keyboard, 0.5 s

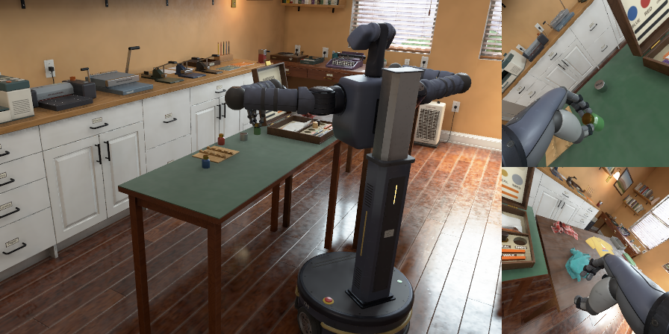R 680 527 2388, -4 98 17, -23 -18 96, 39, tips 15 20 124, 24 74 126, 7 74 125, -10 40 66, -21 39 59. L 47 602 2109, 1 100 -1, 75 -1 -66, 17, tips 14 -30 124, 24 -62 126, 6 -63 125, -10 -43 56, -22 -42 51. Base. Camera 1510, 1 37 93, 100 -3 0

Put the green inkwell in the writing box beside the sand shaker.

R> x1 L> d84 w58 e9 x15
